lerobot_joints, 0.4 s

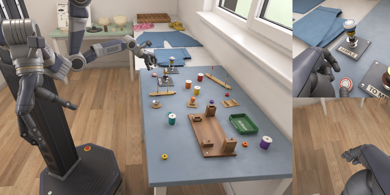R joints -76 39 87 140 -54 -97 64, 347 -275 254, 52 20 -83, -15 -94 -32, 96, tips 15 -12 123, 21 106 124, 4 106 125, -13 107 122, -28 104 102. L joints 49 -10 3 104 -3 -51 40, 323 493 55, 39 -4 -92, -11 -99 0, 18, tips 17 -23 107, 17 -70 108, 6 -43 73, -10 -40 65, -21 -39 58. Torso joints 653. Base. Camera 704 -524 591, -32 76 -57, 92 39 -1
{"right_j1.pos": -76.5, "right_j2.pos": 38.8, "right_j3.pos": 86.6, "right_j4.pos": 140.3, "right_j5.pos": -54.2, "right_j6.pos": -96.9, "right_j7.pos": 63.7, "right_grip.pos": 100, "right_thumb_x.pos": 14.9, "right_thumb_y.pos": -12.0, "right_thumb_z.pos": 123.1, "right_index_x.pos": 21.1, "right_index_y.pos": 105.6, "right_index_z.pos": 124.2, "right_middle_x.pos": 3.9, "right_middle_y.pos": 106.3, "right_middle_z.pos": 125.3, "right_ring_x.pos": -12.6, "right_ring_y.pos": 106.7, "right_ring_z.pos": 121.6, "right_little_x.pos": -28.2, "right_little_y.pos": 104.4, "right_little_z.pos": 102.2, "left_j1.pos": 49.3, "left_j2.pos": -10.3, "left_j3.pos": 3.2, "left_j4.pos": 103.8, "left_j5.pos": -2.7, "left_j6.pos": -50.8, "left_j7.pos": 40.1, "left_grip.pos": 19, "left_thumb_x.pos": 16.8, "left_thumb_y.pos": -23.5, "left_thumb_z.pos": 106.5, "left_index_x.pos": 17.1, "left_index_y.pos": -70.2, "left_index_z.pos": 107.5, "left_middle_x.pos": 6.1, "left_middle_y.pos": -43.4, "left_middle_z.pos": 73.1, "left_ring_x.pos": -9.9, "left_ring_y.pos": -40.2, "left_ring_z.pos": 65.0, "left_little_x.pos": -21.4, "left_little_y.pos": -38.8, "left_little_z.pos": 58.0, "t1.pos": 652.9, "forward.pos": 0.0, "left.pos": 0.0, "turn_left.pos": 0.0}

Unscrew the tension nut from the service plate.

{"right_j1.pos": -76.5, "right_j2.pos": 38.8, "right_j3.pos": 86.6, "right_j4.pos": 140.3, "right_j5.pos": -54.2, "right_j6.pos": -97.0, "right_j7.pos": 63.7, "right_grip.pos": 100, "right_thumb_x.pos": 14.9, "right_thumb_y.pos": -12.0, "right_thumb_z.pos": 123.1, "right_index_x.pos": 21.1, "right_index_y.pos": 105.6, "right_index_z.pos": 124.2, "right_middle_x.pos": 3.9, "right_middle_y.pos": 106.3, "right_middle_z.pos": 125.3, "right_ring_x.pos": -12.6, "right_ring_y.pos": 106.7, "right_ring_z.pos": 121.6, "right_little_x.pos": -28.2, "right_little_y.pos": 104.3, "right_little_z.pos": 102.2, "left_j1.pos": 44.6, "left_j2.pos": -1.4, "left_j3.pos": 0.6, "left_j4.pos": 104.3, "left_j5.pos": -4.7, "left_j6.pos": -64.3, "left_j7.pos": 28.1, "left_grip.pos": 20, "left_thumb_x.pos": 16.8, "left_thumb_y.pos": -22.6, "left_thumb_z.pos": 106.6, "left_index_x.pos": 17.0, "left_index_y.pos": -70.3, "left_index_z.pos": 107.5, "left_middle_x.pos": 6.1, "left_middle_y.pos": -43.3, "left_middle_z.pos": 74.3, "left_ring_x.pos": -9.9, "left_ring_y.pos": -40.4, "left_ring_z.pos": 65.6, "left_little_x.pos": -21.4, "left_little_y.pos": -38.8, "left_little_z.pos": 59.3, "t1.pos": 652.9, "forward.pos": -0.1, "left.pos": 0.2, "turn_left.pos": 0.0}
